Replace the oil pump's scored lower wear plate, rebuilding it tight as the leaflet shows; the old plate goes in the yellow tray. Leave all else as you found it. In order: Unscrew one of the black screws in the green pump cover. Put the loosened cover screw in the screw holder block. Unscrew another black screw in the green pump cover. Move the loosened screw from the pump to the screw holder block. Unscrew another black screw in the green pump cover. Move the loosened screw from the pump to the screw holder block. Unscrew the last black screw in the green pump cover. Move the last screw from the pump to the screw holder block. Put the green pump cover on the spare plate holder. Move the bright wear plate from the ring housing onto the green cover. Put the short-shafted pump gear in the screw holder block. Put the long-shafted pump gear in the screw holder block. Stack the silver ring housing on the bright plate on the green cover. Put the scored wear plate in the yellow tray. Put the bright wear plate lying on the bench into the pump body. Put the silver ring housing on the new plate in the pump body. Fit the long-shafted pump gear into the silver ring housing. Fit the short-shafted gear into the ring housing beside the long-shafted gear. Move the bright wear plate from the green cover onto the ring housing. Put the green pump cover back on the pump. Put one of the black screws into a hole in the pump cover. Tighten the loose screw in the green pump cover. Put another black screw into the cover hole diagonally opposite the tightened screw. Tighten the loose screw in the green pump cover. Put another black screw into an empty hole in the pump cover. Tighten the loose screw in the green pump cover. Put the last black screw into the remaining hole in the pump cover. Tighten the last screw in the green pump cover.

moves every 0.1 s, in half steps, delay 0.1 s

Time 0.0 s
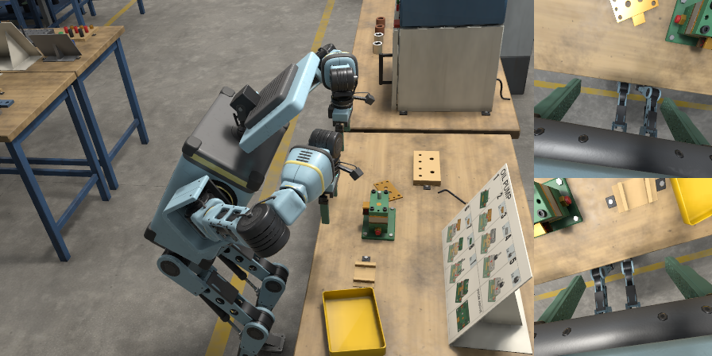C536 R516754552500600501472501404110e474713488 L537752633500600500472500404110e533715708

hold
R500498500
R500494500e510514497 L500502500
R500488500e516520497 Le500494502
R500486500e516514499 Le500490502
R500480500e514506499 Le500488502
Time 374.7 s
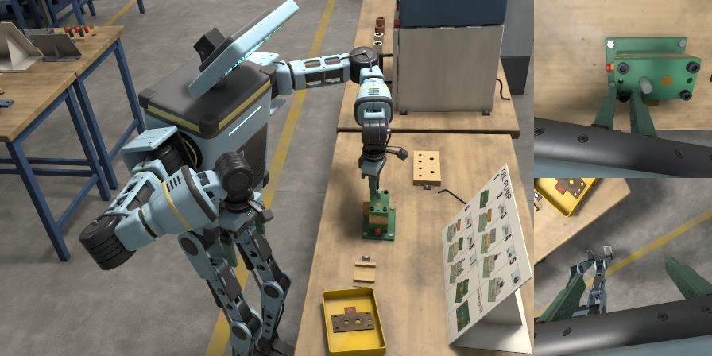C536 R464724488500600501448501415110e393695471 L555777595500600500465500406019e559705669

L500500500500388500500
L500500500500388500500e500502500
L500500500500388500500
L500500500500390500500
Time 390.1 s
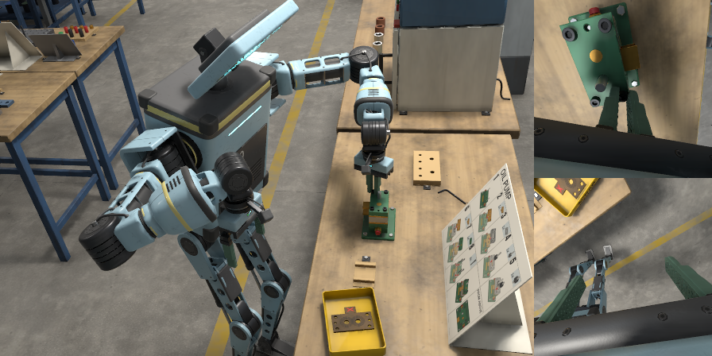C536 R464724488500600501448501415110e393695471 L554778594500600500428500569012e559704669

L506502502500616498500e500496498
L506502502500614498500
L506502502500614498500
L504502500500612500500e500496498
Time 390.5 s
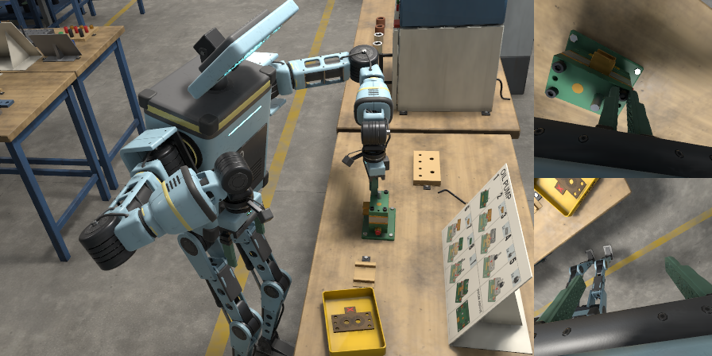C536 R464724488500600501448501415110e393695471 L555778595500600500518500598012e559703669

L502502502500578500500
hold
L500500504502506500500
hold
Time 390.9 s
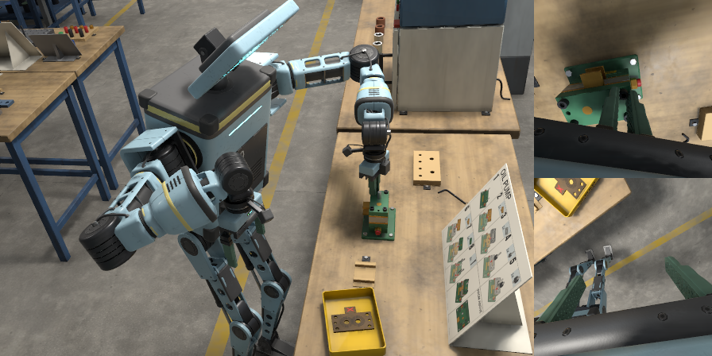C536 R464724487500600501448501415110e393695471 L555778594500600499559500581012e559703669

L500500502500500500518
hold
L500498502
L500482502
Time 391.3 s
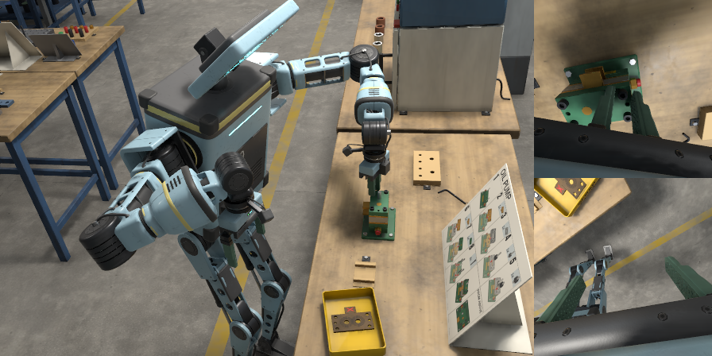C536 R464724488500600501448501415110e393695471 L555778595500600499560500580029e559703669

L500462500
L492442496500494500500
L482428493502486500500
L473420490502476500500e495456490
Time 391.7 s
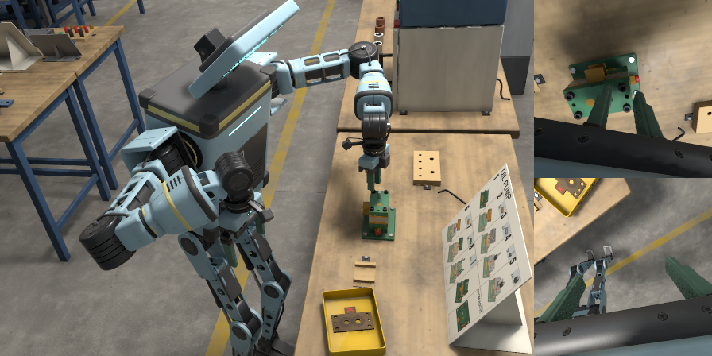C536 R464724488500600501448501415110e393695471 L554768594500600500557500582030e558697670

L467424486500472500500e495456488
L469442486500478500500e497468488
L475468491500488502500e499482488
L488484495500494502500e500490494
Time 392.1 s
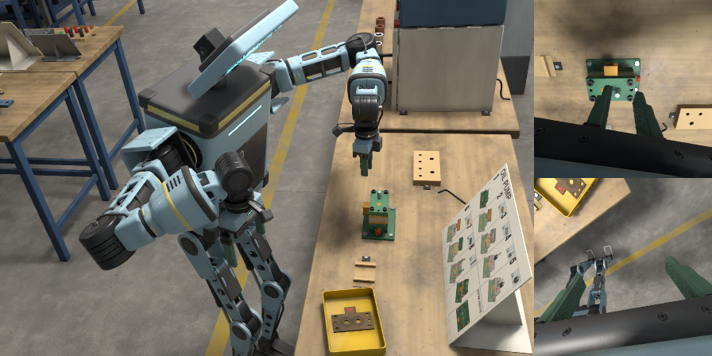C536 R464725488500600501448501415110e393695471 L548755592501600500543500590030e557691668

L496494498
hold
hold
hold
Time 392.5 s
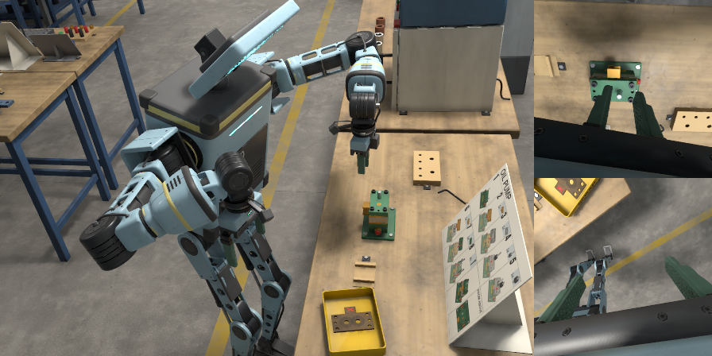C536 R464724488500600501448501415110e393696471 L546752591500600500540500591030e557690667

hold
hold
hold
hold
